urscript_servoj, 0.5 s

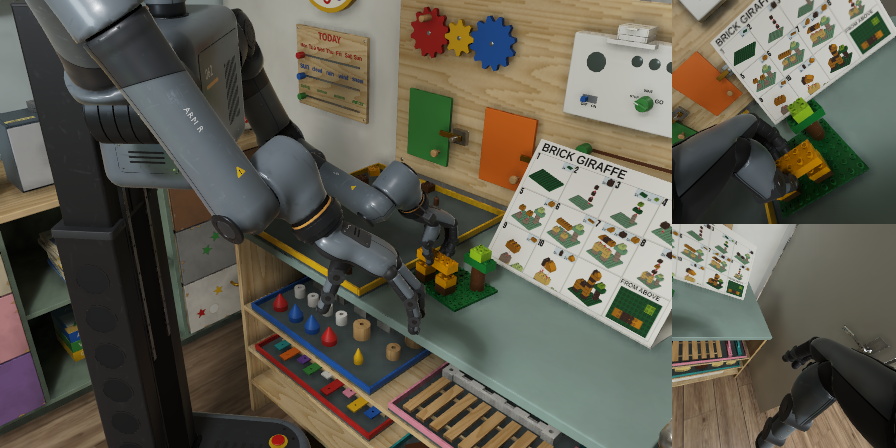R joints 1 146 -42 144 -17 -12 145, 395 -315 986, 0 0 -100, 100 0 0, 96, tips 17 -13 122, 29 106 123, 6 107 125, -18 107 121. L joints 11 29 -45 102 -10 -89 93, 512 182 778, 2 -1 -100, -73 -68 -1, 25, tips 16 -25 123, 25 -66 125, 6 -66 124, -14 -43 57. Torso joints 680. Base. Camera 438 -987 1464, -11 88 -47, 99 12 -1
servoj([0.0171, 2.5567, -0.7317, 2.5071, -0.2944, -0.2056, 2.5342]) # right
rq_move(0) # right
set_thumb([0.017, -0.013, 0.122]) # right
set_index([0.029, 0.106, 0.123]) # right
set_middle([0.006, 0.107, 0.125]) # right
set_ring([-0.018, 0.107, 0.121]) # right
servoj([0.1874, 0.4997, -0.7916, 1.7867, -0.1742, -1.5498, 1.6175]) # left
rq_move(189) # left
set_thumb([0.016, -0.025, 0.123]) # left
set_index([0.025, -0.066, 0.125]) # left
set_middle([0.006, -0.066, 0.124]) # left
set_ring([-0.014, -0.043, 0.057]) # left
set_torso([0.680])
set_base([0.000, 0.000, 0.0000])

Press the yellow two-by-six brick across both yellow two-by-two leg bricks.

servoj([0.1823, 0.4923, -0.8010, 1.7584, -0.1850, -1.5250, 1.6304]) # left
rq_move(227) # left
set_thumb([0.023, -0.066, 0.105]) # left
set_index([0.023, -0.043, 0.117]) # left
set_middle([0.006, -0.047, 0.116]) # left
set_ring([-0.013, -0.043, 0.057]) # left
set_base([0.000, 0.000, -0.0002])
